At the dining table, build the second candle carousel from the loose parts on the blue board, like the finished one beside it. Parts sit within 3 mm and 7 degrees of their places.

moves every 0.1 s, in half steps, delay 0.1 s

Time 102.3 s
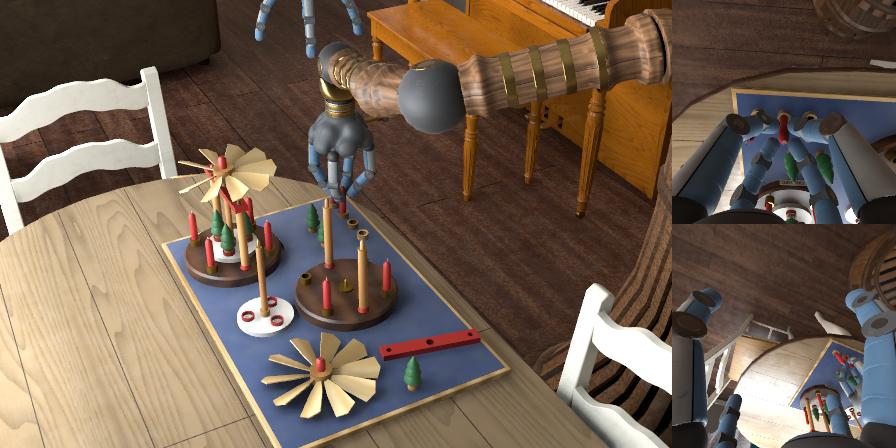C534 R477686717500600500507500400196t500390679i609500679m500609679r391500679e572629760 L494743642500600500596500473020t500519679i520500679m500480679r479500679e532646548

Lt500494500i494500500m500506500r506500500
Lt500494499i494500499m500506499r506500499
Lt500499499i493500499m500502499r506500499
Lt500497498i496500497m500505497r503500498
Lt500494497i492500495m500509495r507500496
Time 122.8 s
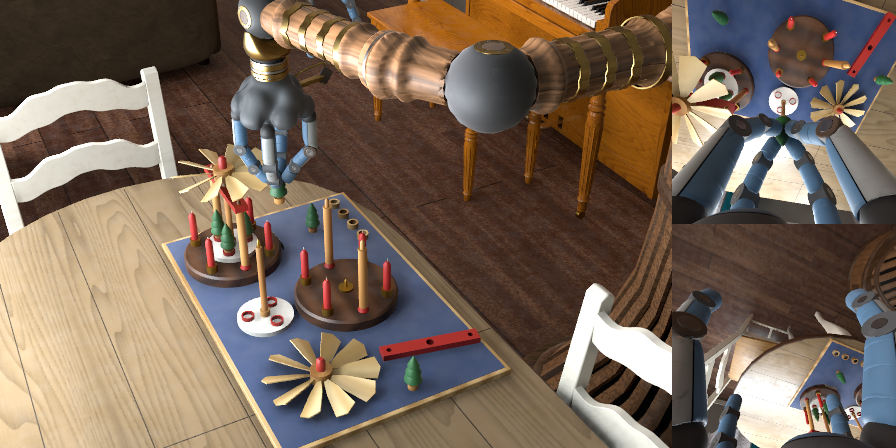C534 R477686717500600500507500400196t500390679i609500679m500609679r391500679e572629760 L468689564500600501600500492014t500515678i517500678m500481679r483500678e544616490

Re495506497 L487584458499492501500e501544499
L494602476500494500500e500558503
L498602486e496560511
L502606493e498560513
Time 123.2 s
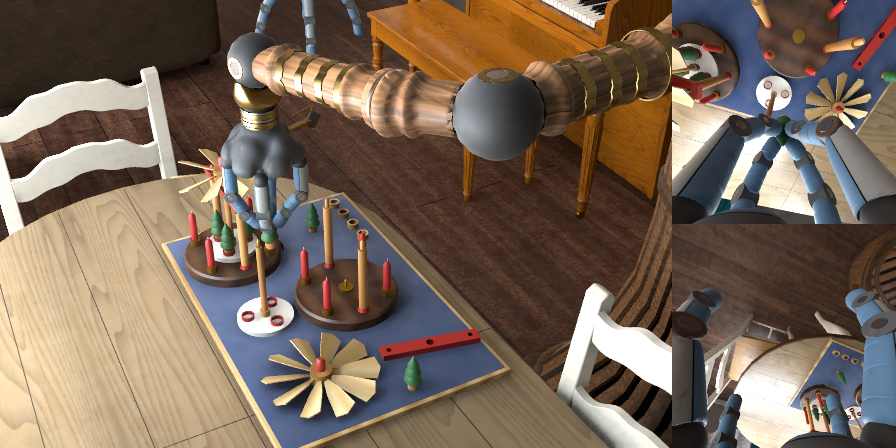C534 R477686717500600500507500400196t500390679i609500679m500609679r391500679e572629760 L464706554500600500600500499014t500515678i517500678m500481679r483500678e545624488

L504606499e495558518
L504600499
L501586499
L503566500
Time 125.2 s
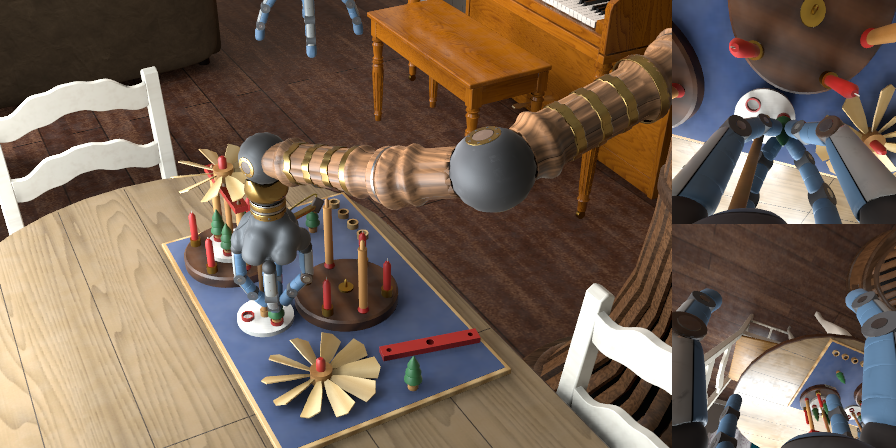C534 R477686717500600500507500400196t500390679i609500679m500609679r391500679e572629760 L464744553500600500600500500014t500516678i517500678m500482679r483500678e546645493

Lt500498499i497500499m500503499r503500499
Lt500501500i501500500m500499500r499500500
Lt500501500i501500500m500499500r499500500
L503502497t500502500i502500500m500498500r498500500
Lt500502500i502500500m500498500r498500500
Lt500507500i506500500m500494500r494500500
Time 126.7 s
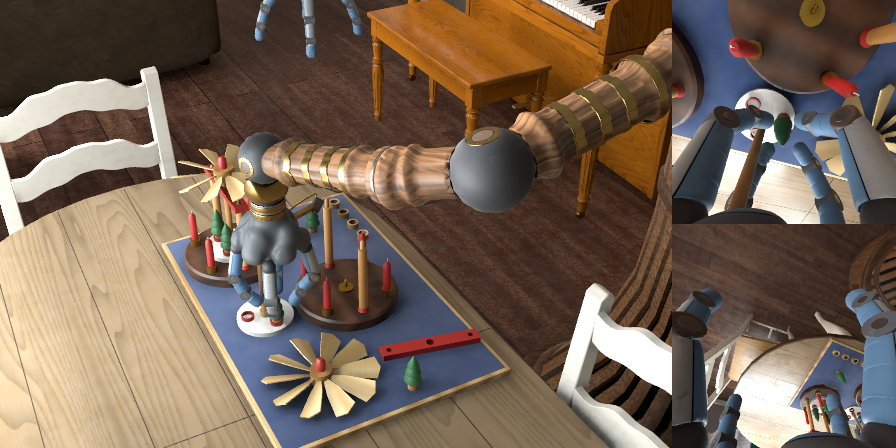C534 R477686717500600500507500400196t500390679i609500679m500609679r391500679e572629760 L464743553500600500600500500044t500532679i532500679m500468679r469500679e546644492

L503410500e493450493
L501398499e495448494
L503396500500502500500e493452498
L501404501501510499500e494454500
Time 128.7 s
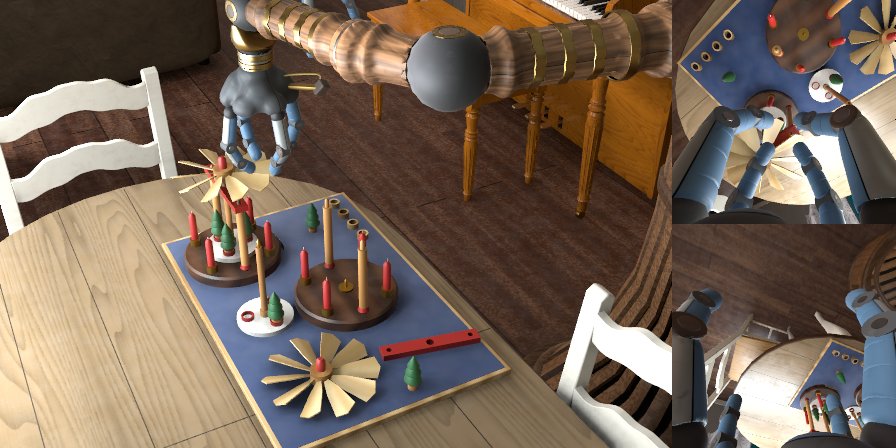C534 R477686717500600500507500400196t500390679i609500679m500609679r391500679e572628760 L461695593500600500554500416044t500532679i532500679m500468679r469500679e533620516

L531504563501538501500
L534506560501536501500
L534506560500536500500e493504541
L534506560500536500500
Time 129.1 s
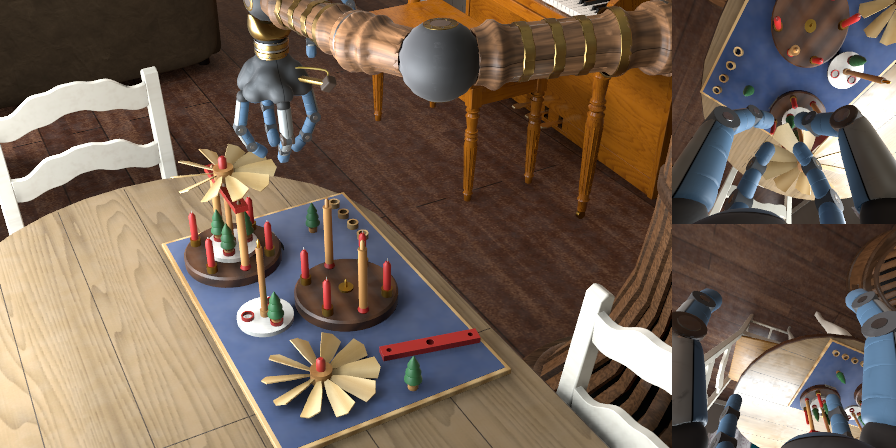C534 R477686717500600500507500400196t500390679i609500679m500609679r391500679e572628760 L467697607500600500528500404044t500532679i532500679m500468679r469500679e531621524

L536506562500536500500
L535518555501538499500
L532534549501536499500
L524556540501528501500e496528538
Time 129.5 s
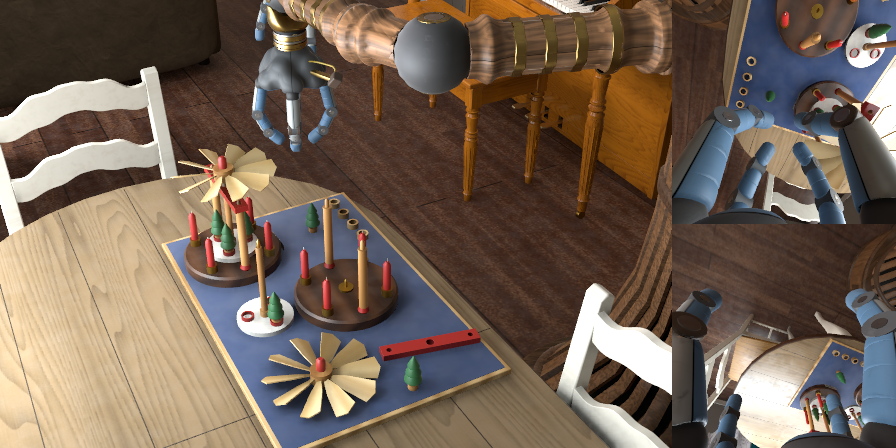C534 R477686717500600500507500400196t500390679i609500679m500609679r391500679e572629760 L474700621500600500500500400044t500532679i532500679m500468679r469500679e530622532

L519574531501522501500
L513590515500512500500
L508600506500506500500e504558526
L503598500e506554522
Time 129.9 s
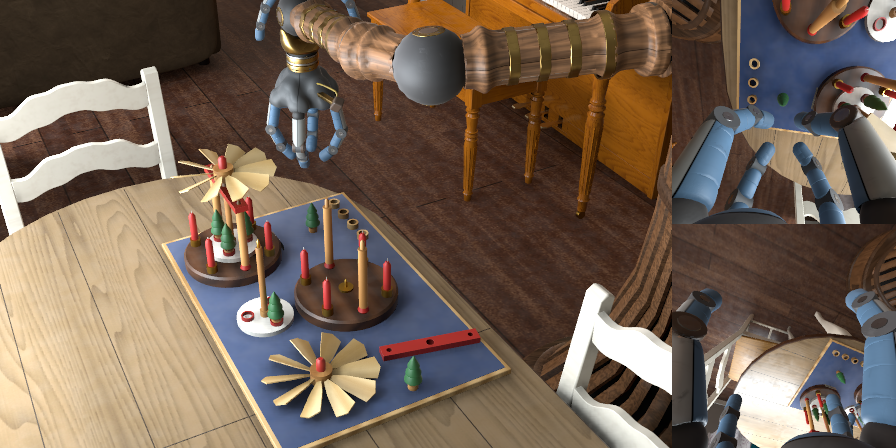C534 R477686717500600500507500400196t500390679i609500679m500609679r391500679e572628760 L478716628500600499483500401044t500532679i532500679m500468679r469500679e530631538

L503588497e507550517
L503564497e506540516
L503538497e505528512
L501516499e504514507
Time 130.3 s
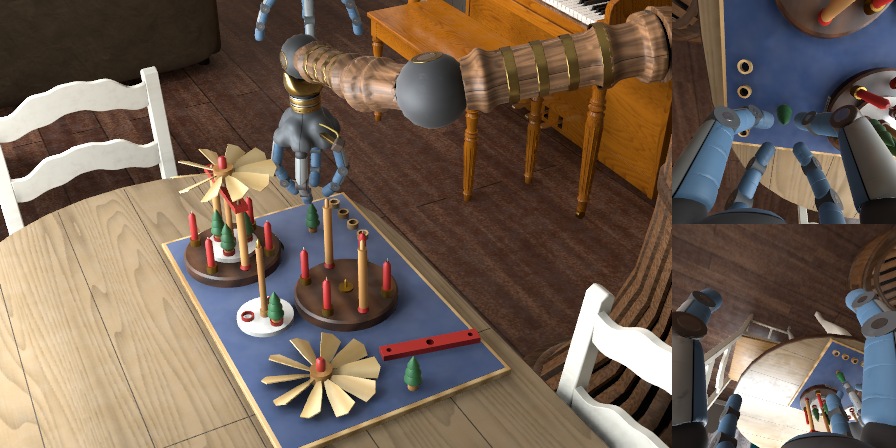C534 R477686717500600500507500400196t500390679i609500679m500609679r391500679e572628760 L478735628501600500482500402044t500532679i532500679m500468679r469500679e531640541

Le501506510
hold
L503498497
L503502497t500497500i498500500m500503500r502500500
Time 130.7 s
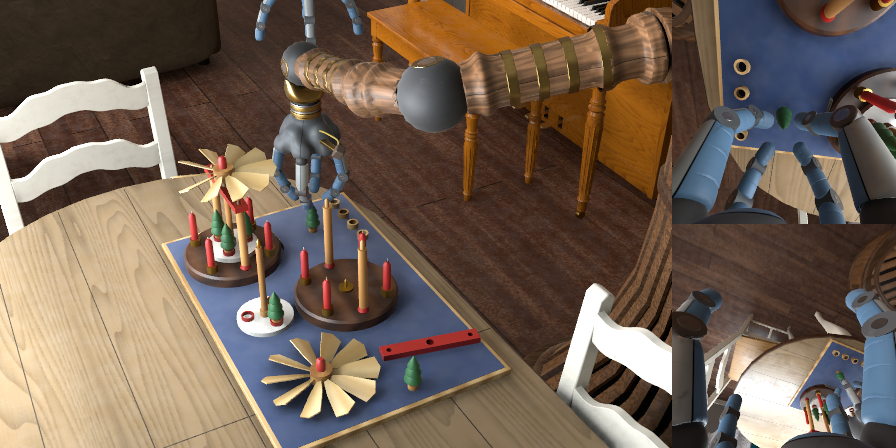C534 R477686717500600500507500400196t500390679i609500679m500609679r391500679e572628760 L478737628500600500482500402044t500532679i532500679m500468679r469500679e531642541

L503516497t500495500i496500500m500505500r505500500
L504532499t500495500i496500500m500505500
L504538499t500495500i495500500m500506500r505500500
L500532497t500495500i495500500m500506500r505500500
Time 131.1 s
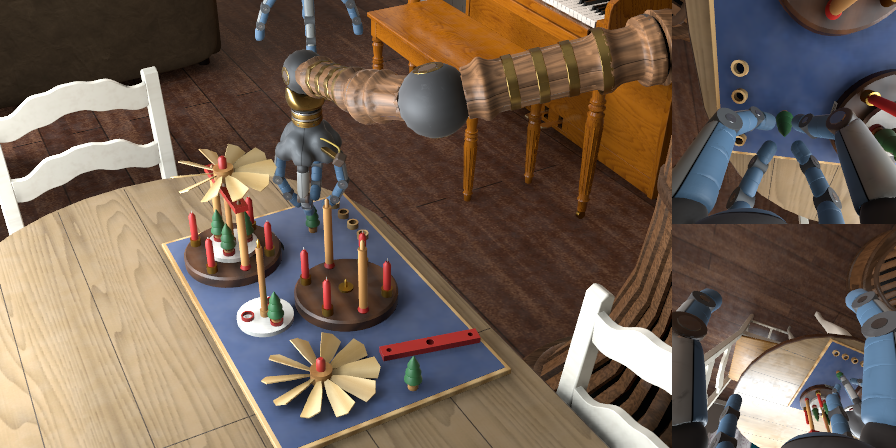C534 R477686717500600500507500400196t500390679i609500679m500609679r391500679e572628760 L479743628500600500482500402034t500527679i528500679m500473679r473500679e532644542

L501518499t500495500i495500500m500506500r505500500
Lt500495500i495500500m500506500r505500500
Lt500495500i495500500m500506500r505500500
Lt500495500i495500500m500506499r505500500
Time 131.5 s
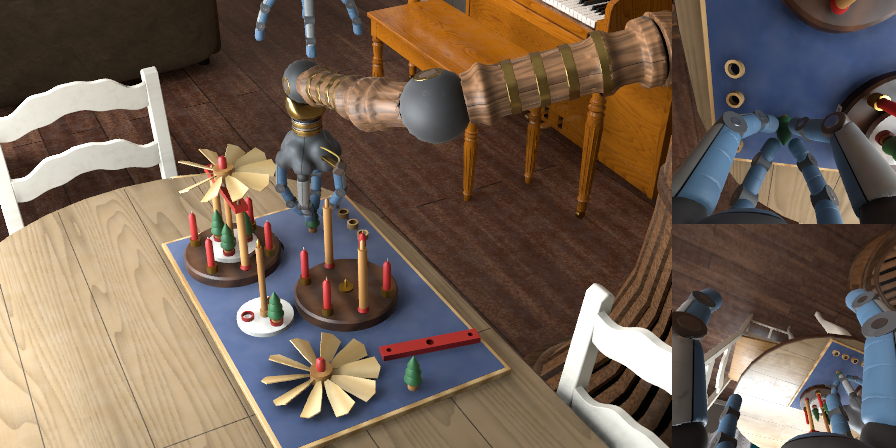C534 R477686717500600500507500400196t500390679i609500679m500609679r391500679e572628760 L478746628500600500482500402022t500521679i523500679m500479680r478500679e533647543

Lt500495500i495500500m500506499r505500500
Lt500500499i495500500m500502499r506500500
Lt500501499i495500500r501500499
Lt500496499i497500499m500505498r504500498
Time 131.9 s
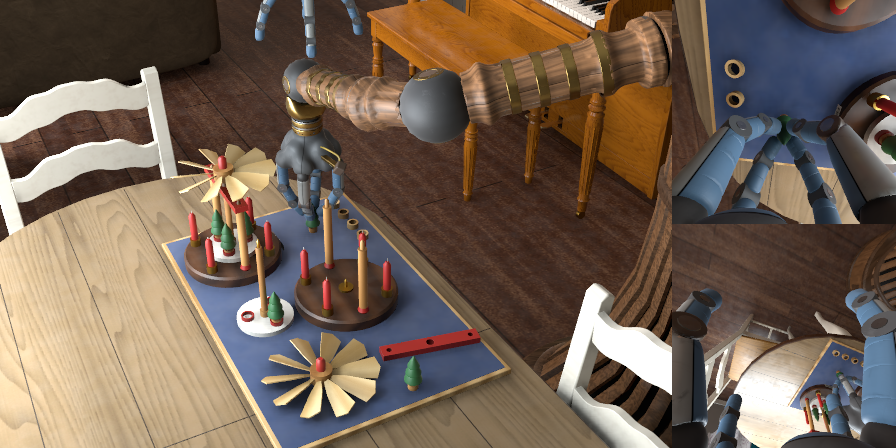C534 R477686717500600500507500400196t500390679i609500679m500609679r391500679e572628760 L478746628500600500482500402017t500519679i519500680m500482680r482500680e533647543

Lt500492498i493500496m500509496r508500496
Lt500491497i491500495m500511495r511500495
L503496497t500492496i490500494m500512494r512500494
L503482497t500493496i492500495m500511494r510500495e497488505
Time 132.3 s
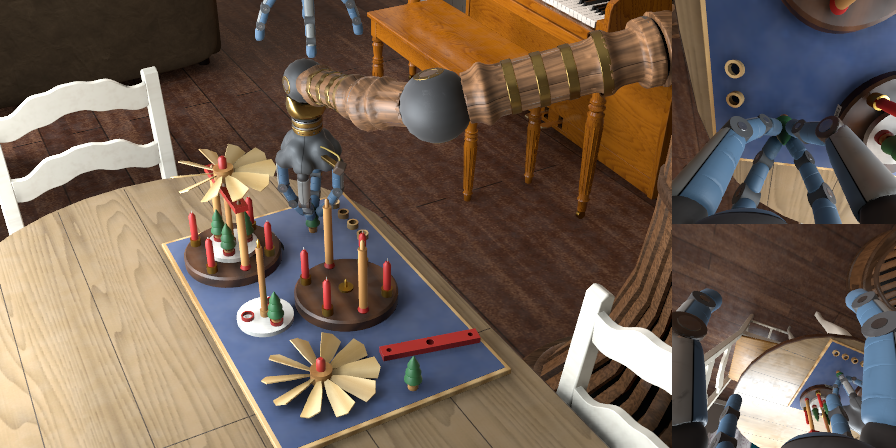C534 R477686717500600500507500400196t500390679i609500679m500609679r391500679e572628760 L478746628500600500482500402015t500517680i517500679m500482680r483500680e533647543

L501460499e494478502
L501434499e493468495
L503414497e492456491
L502398496e492450491
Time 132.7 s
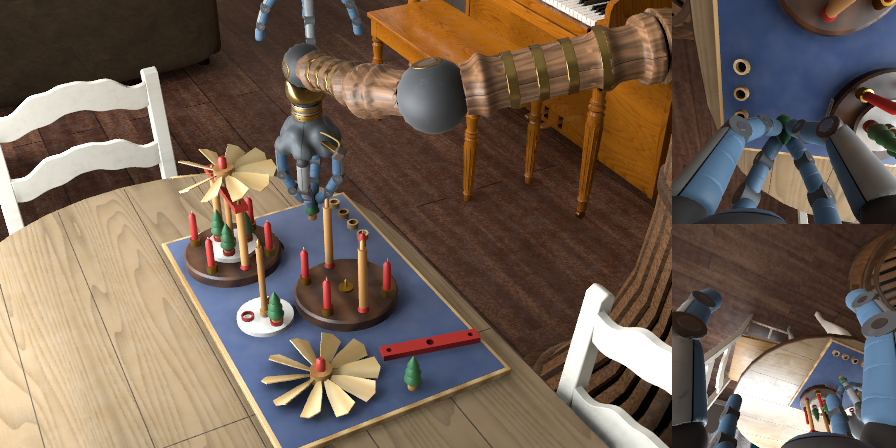C534 R477686717500600500507500400196t500390679i609500679m500609679r391500679e572628760 L478736628500600500482500402014t500517679i517500679m500483680r483500679e531642541

L502394493t500492495i491500495m500513493r511500493e495452488
L501396483500502500500t500491495i490500495m500514493r513500493e494448487
L500402470500506500500i489500494m500515492e497452476
Re493510495 L500420449500510497500e504462459
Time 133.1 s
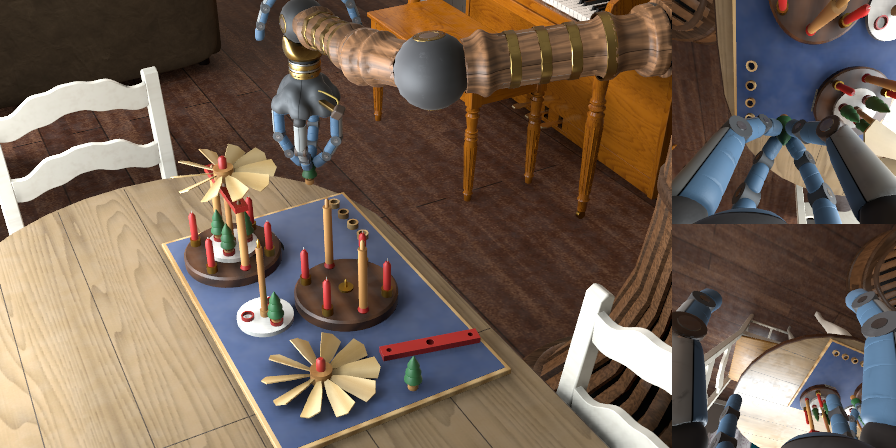C534 R477686717500600500507500400196t500390679i609500679m500609679r391500679e572628760 L478713626499600500481500402014t500517679i517500679m500483679r483500679e530630536

L499440426500512497500e506470444
L497464406499516499500i490500495e513486430
L497480396500518500500e516494424
L494488393500518500500e520494423
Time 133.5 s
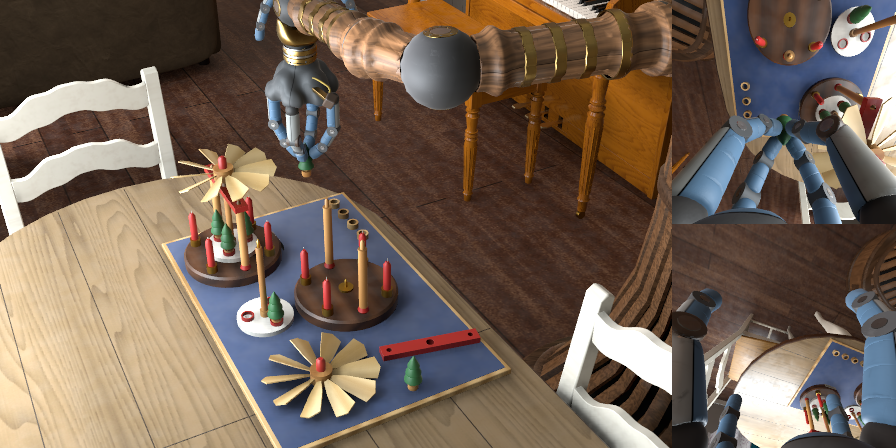C534 R477686717500600500507500400196t500390679i609500679m500609679r391500679e572629760 L477701609499600500470500404014t500517679i517500678m500483679r483500679e532623522

L490490394499518499500e520494435
L475486399499518499500e520496445
Re493498495 L465488403499518499500e517498459
L452488409500518500500e510496472
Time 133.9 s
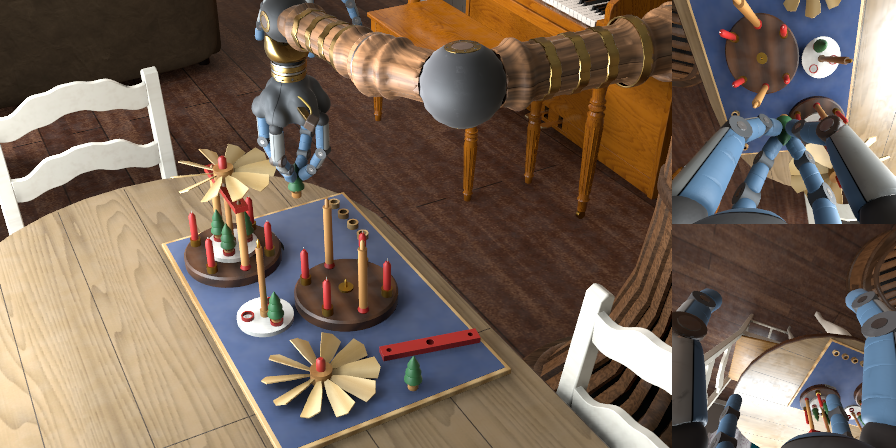C534 R477686717500600500507500400196t500390679i609500679m500609679r391500679e572629760 L473699587500600500457500410014t500517679i517500679m500483679r483500679e537621505

L442488413500518500500e508500485
L437488417500516500500e502498496
L440496420499516501500
L450518432499514501500
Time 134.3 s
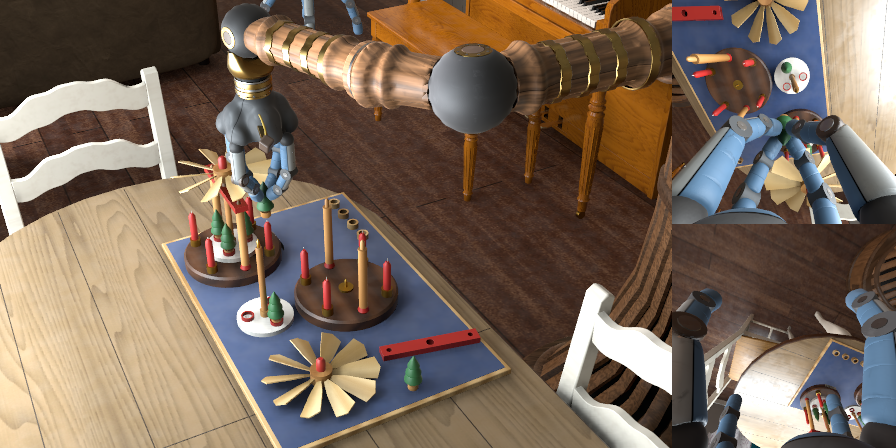C534 R477686717500600500507500400196t500390679i609500679m500609679r391500679e572629760 L460697568500600501446501416014t500517679i517500679m500483679r483500679e539620499

L461546447499512501500t500490495i491499495m501515492r512499493
L474576464499508501500
L486594481499504501500e496554522
L495604491500502503500e496556522
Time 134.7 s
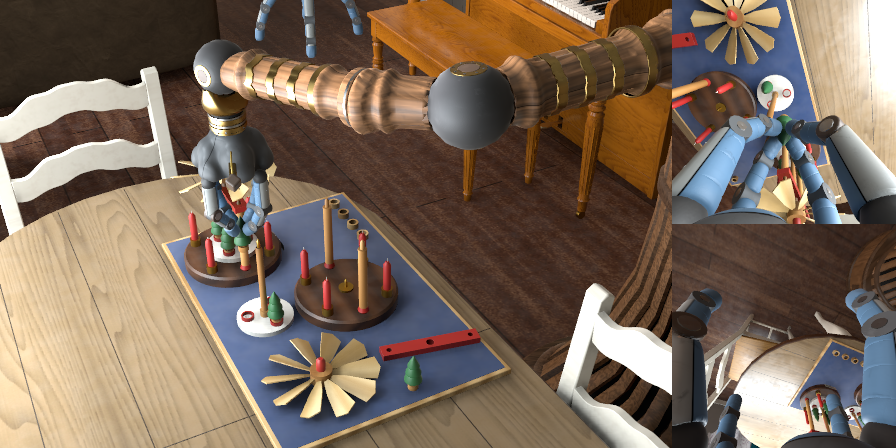C534 R477686717500600500507500400196t500390679i609500679m500609679r391500679e572629760 L451710558501600500439501421014t500516679i517500679m500483679r483499679e539626500

L500604497e497554521
L504600499e497556524
L504584502e498550525
L503560500
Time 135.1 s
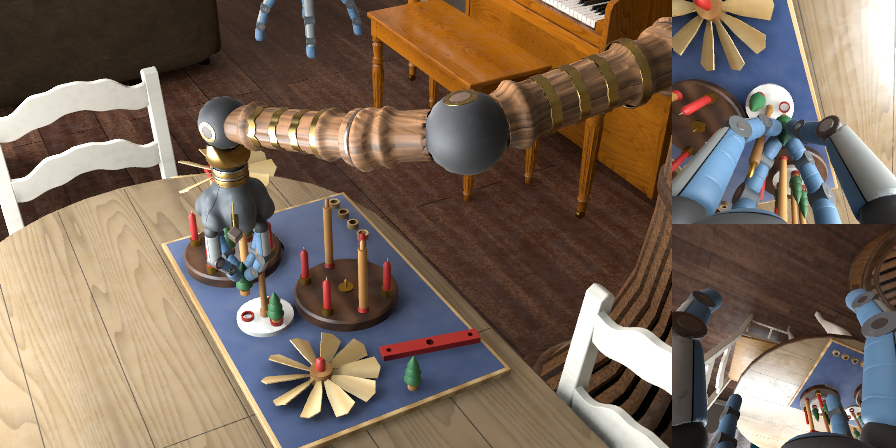C534 R477686717500600500507500400196t500390679i609500679m500609679r391500679e572629760 L451732557501600500439501421014t500516679i517500679m500483679r483499679e539637504

L504540499
L504518499
hold
hold
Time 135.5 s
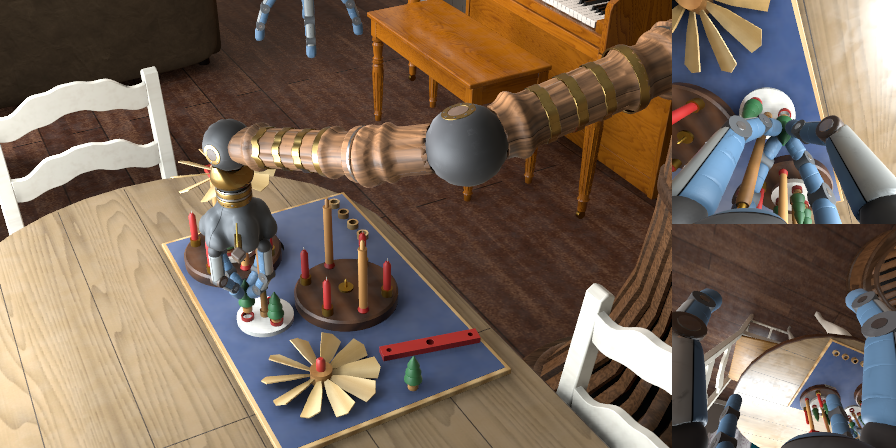C534 R477686717500600500507500400196t500390679i609500679m500609679r391500679e572629760 L451740557500600500439500421014t500516679i517500679m500483679r483499679e539643506

hold
L500504500
L500510500
L501512499
L501512499
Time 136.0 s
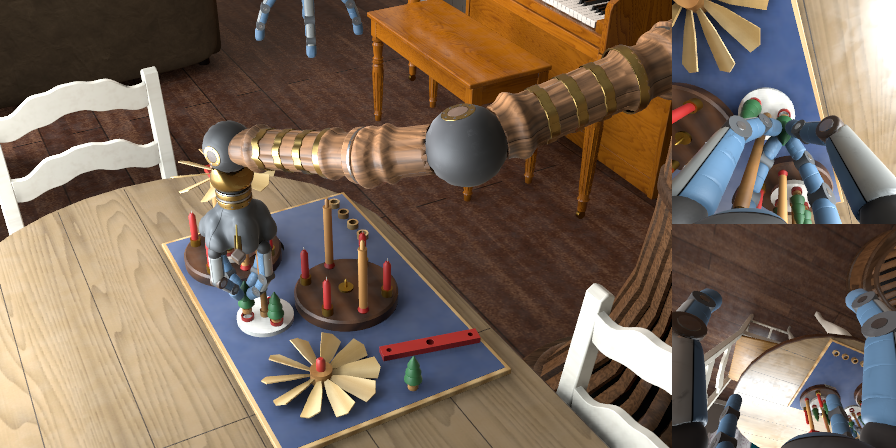C534 R477686717500600500507500400196t500390679i609500679m500609679r391500679e572629760 L451741557500600500439500421014t500516679i517500679m500483679r483499679e539644506

L501514499t500489494i491499496m500516491r511500494
L504512499
L504506499t500491495i493499497m500514493r509500496
Lm500514492
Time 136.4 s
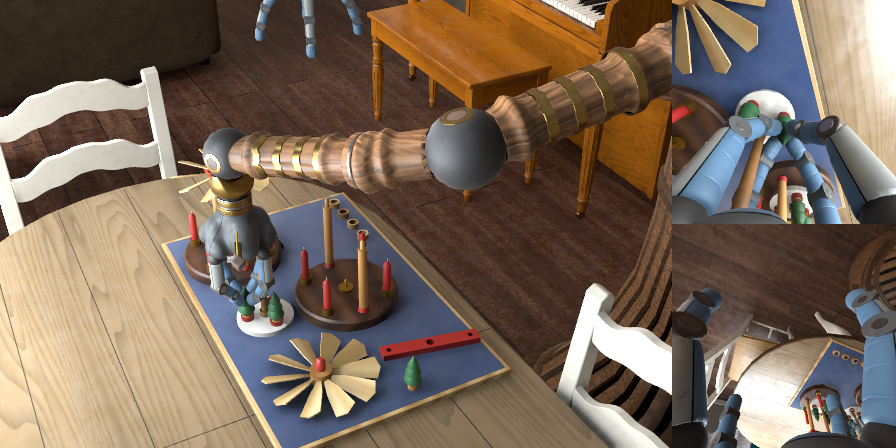C534 R477686717500600500507500400196t500390679i609500679m500609679r391500679e572629760 L450744557500600500439500421014t500516679i517500679m500483679r483499679e539646507

L501502499t500490495i492499496m501515492r511499495
Lt500489494i491499495m501516491r511499494
Lt500492496i493499497m500512494r509500496
Lt500497499i498500499m500504498r503500499
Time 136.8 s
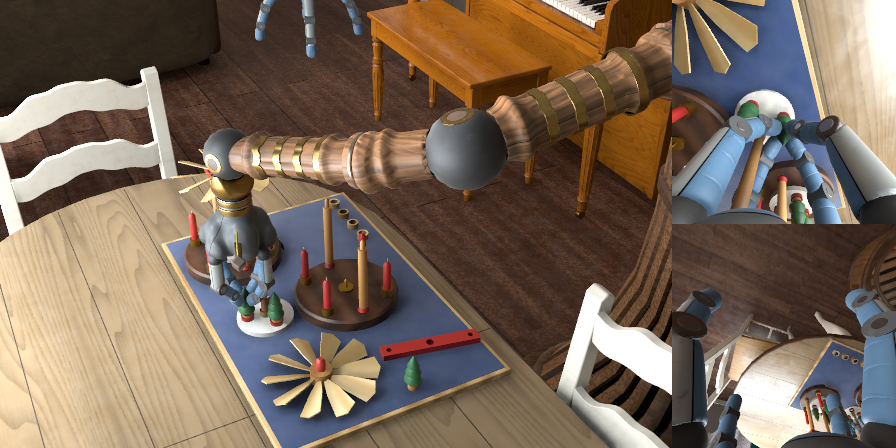C534 R477686717500600500507500400196t500390679i609500679m500609679r391500679e572629760 L450744557500600500439500421015t500517679i518500679m500482680r483499679e539646507

Lt500501500i501500500m500499500r499500500
Lt500501500i501500500m500499500r498500500
Lt500502500i502500500m500498500r498500500
Lt500502500i502500500m500498500r497500500
Lt500506499i506500499m500494499r494500499
Lt500512499i511500499m500489499r490500499
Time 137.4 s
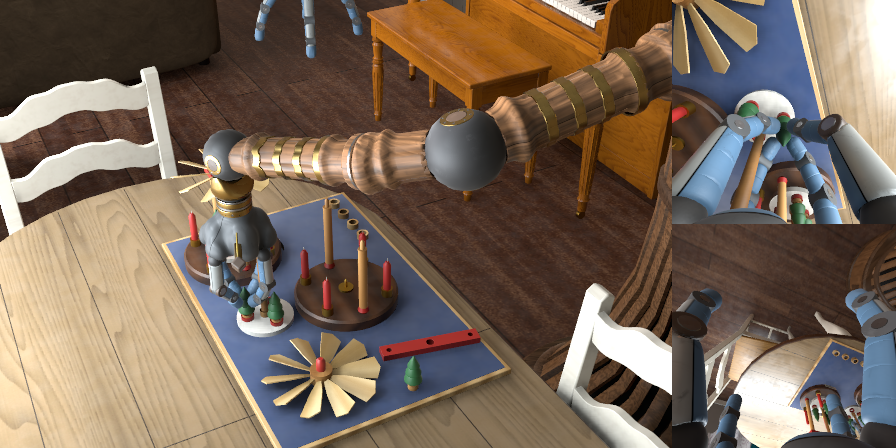C534 R477686717500600500507500400196t500390679i609500679m500609679r391500679e572629760 L450744557500600500439500421020t500520679i520500679m500479680r480499679e539646508

Lt500515500i515500500m500486500r486501500
Li511500500m500489500
Lt500505500
Li502500500r497500500
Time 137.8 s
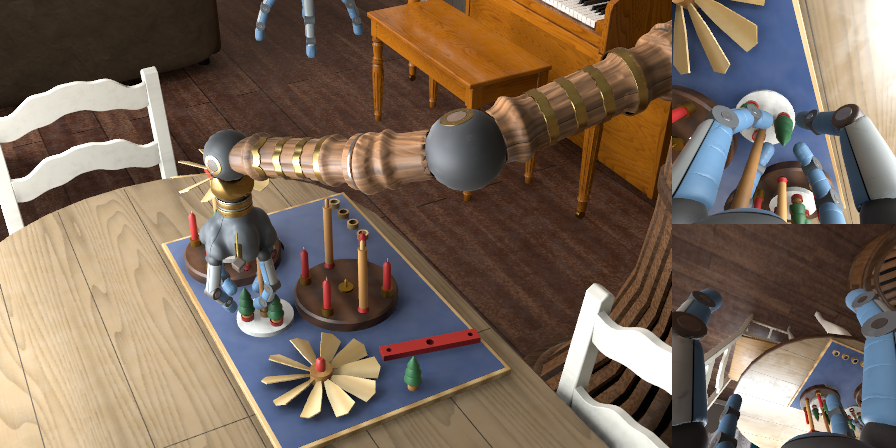C534 R477686717500600500507500400196t500390679i609500679m500609679r391500679e572629760 L450744557500600500439500421048t500535679i534500678m500466679r467500679e539646507

L503494497
L504480499
L504458499
L503430500e493464495
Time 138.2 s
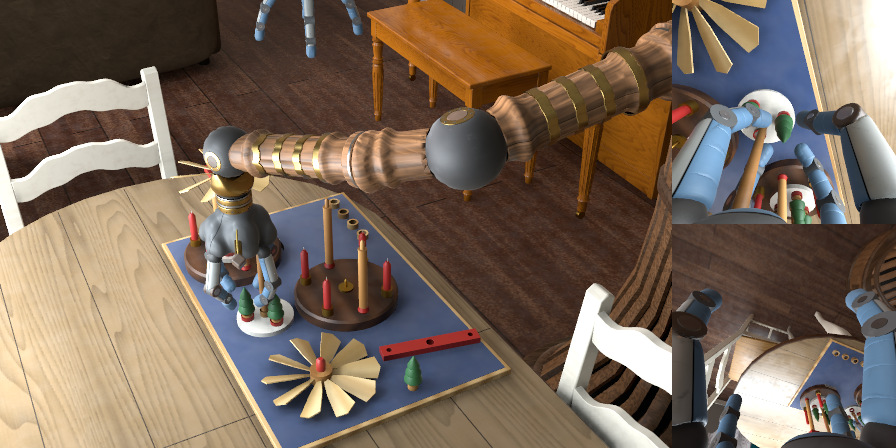C534 R477686717500600500507500400196t500390679i609500679m500609679r391500679e572629760 L451741557500600500439500421050t500535679i535500678m500465679r465500679e539645507

L501408499e493450493
L504394499e494442490
L511392501
L520398504
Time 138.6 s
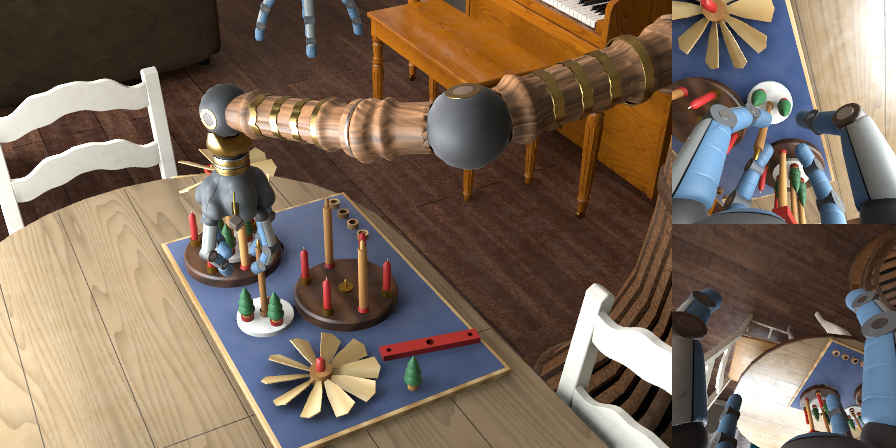C534 R477686717500600500507500400196t500390679i609500679m500609679r391500679e572629760 L451721557499600500439499421050t500535679i535500678m500465679r465500679e539634502

L528414505
L534452505e504478489
L532490506e503492492
L521516503
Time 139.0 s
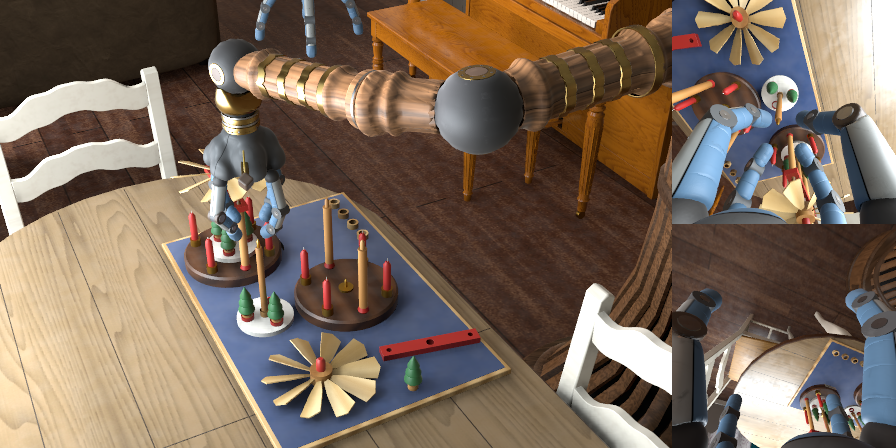C534 R477686717500600500507500400196t500390679i609500679m500609679r391500679e572629760 L457707559499600500439500421050t500535679i535500678m500465679r465500679e541625496

L508526501
L501514499
hold
hold
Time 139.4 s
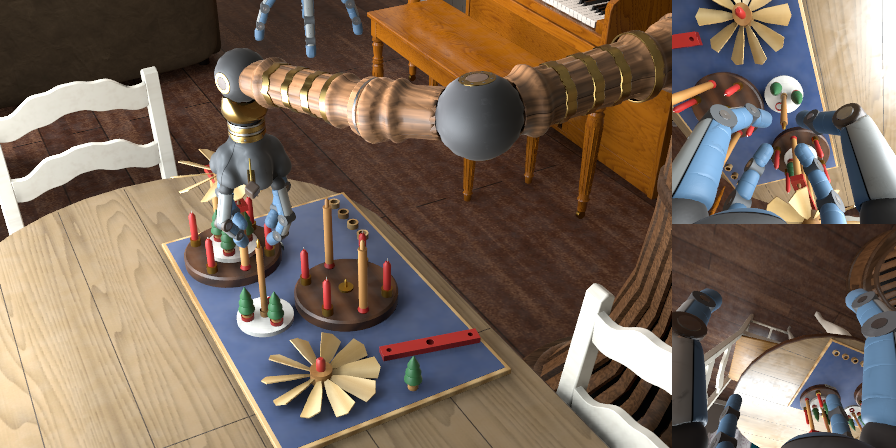C534 R477686717500600500507500400196t500390679i609500679m500609679r391500679e572630760 L458711559500600500439500421050t500535679i535500678m500465679r465500679e541627495

hold
L501516499t500496500i496500500m500505500r505500500
L501536499
L501556499t500496500m500505500r505500500
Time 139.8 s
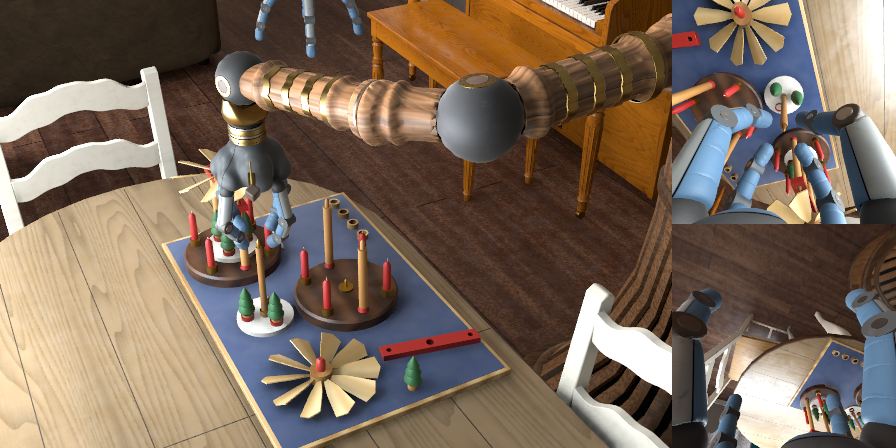C534 R477686717500600500507500400196t500390679i609500679m500609679r391500679e572630760 L458713559500600500439500421046t500533679i533500678m500467679r467500679e541628495

L503566497t500496500i496500500m500505500r505500500e498534515
L503556497t500496500i496500500m500505500r505500500
L503536497t500496500m500505500r505500500
L504516499t500496500i496500500m500506500r505500500
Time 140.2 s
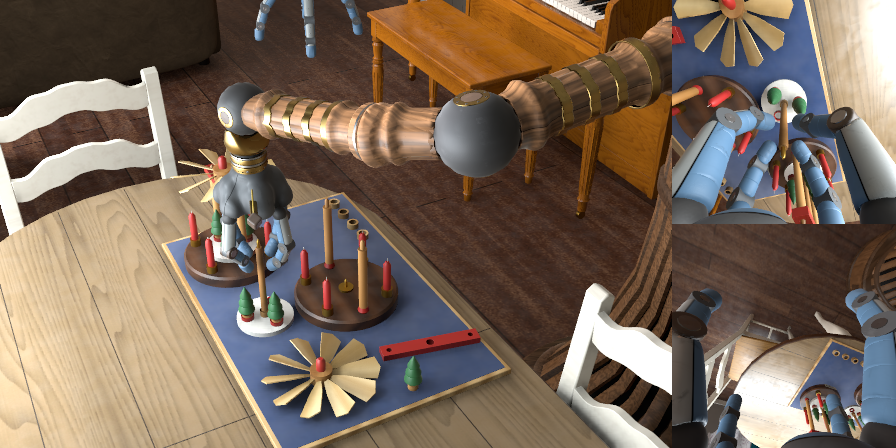C534 R477686717500600500507500400196t500390679i609500679m500609679r391500679e572629760 L458726559500600500439500421035t500528679i529500678m500473679r473500679e541634497

Lt500496501i496500501m500506500r505500500
Lt500496501i496500501m500506500r506500500
Lt500495500i495500500m500506500r506500500
Lt500494499i494500499m500506499r506500499
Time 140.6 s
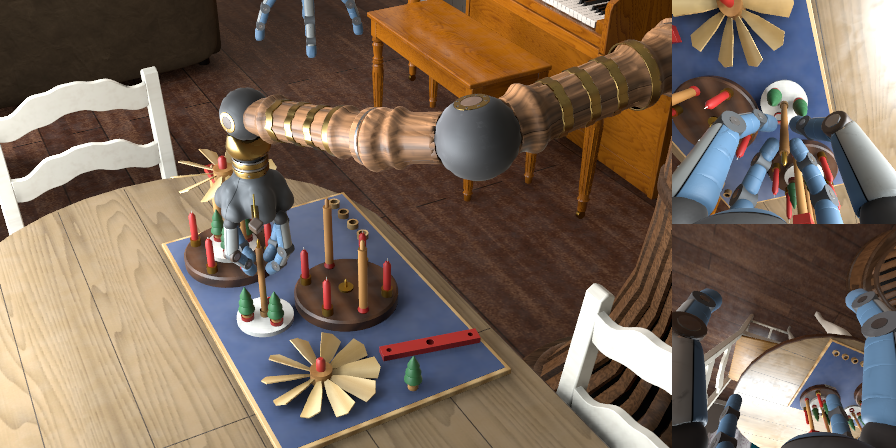C534 R477686717500600500507500400196t500390679i609500679m500609679r391500679e572629760 L458727559500600500439500421024t500523680i525500679m500479679r479500679e541636497

Lt500494499i494500499m500506499r506500499
Lt500495500i495500500m500506500r506500500
Lt500496500i495500500m500505500
Lt500495500i495500500m500505500r505500500
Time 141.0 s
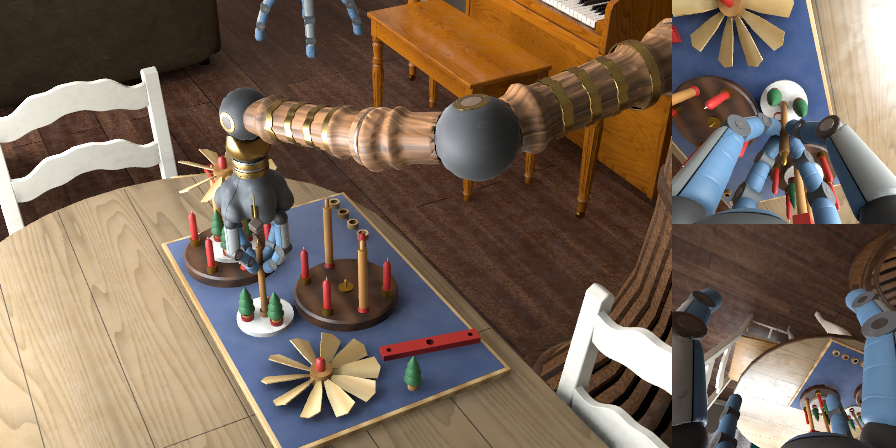C534 R477686717500600500507500400196t500390679i609500679m500609679r391500679e572629760 L458727559500600500439500421011t500516679i518500679m500485679r485500679e541636497

Lt500499500i495500500m500501499r501500499
Li495500500
Lt500496498i496500498m499507497r506500497
Lt500491496i491500494m499514494r513500494
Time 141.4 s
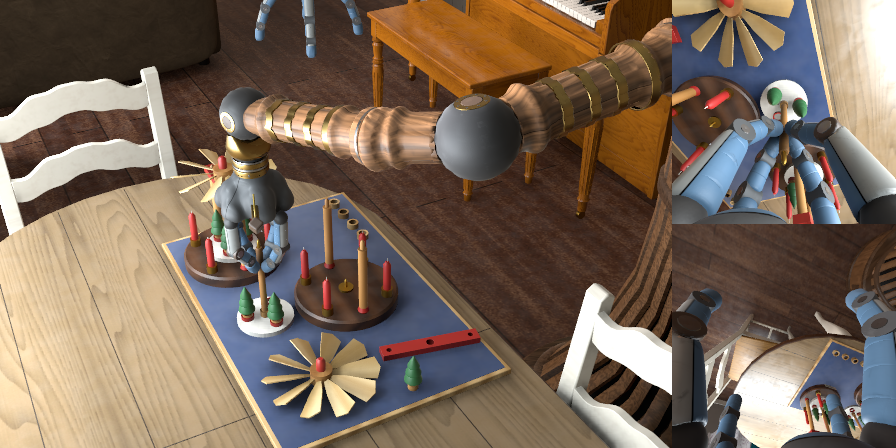C534 R477686717500600500507500400196t500390679i609500679m500609679r391500679e572629760 L458727559500600500439500421009t500515679i515500680m500486679r486500679e541636497

Lt500490495i488500492m500516492r516500492
L501490499
L501476499r514500492
L503456497500504500500m499514492
